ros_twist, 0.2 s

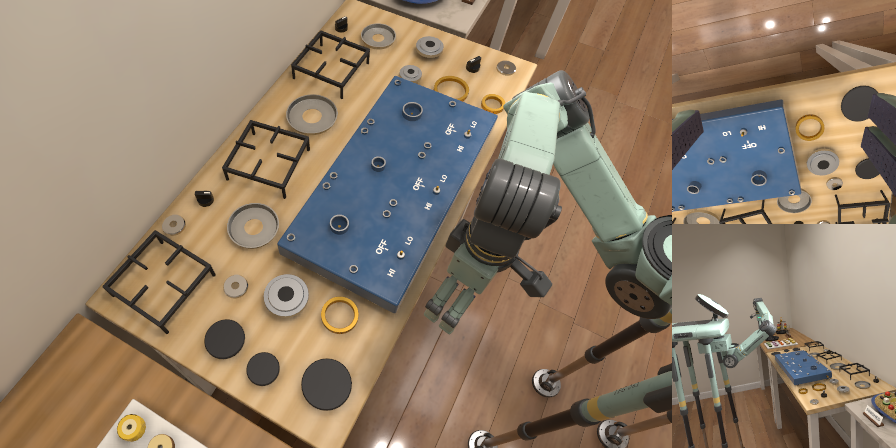R 456 299 296, 0 0 -100, 0 100 0, 120. Base. Camera 411 636 983, 33 -38 -87, -76 -65 0

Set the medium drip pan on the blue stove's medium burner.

twist: {linear: {x: 0.000, y: 0.000, z: 0.000}, angular: {x: 0.00, y: 0.00, z: 0.00}}
gripper: {position: 0.120}
cmd_vel: {linear: {x: 0.060, y: 0.034}, angular: {z: -0.04}}
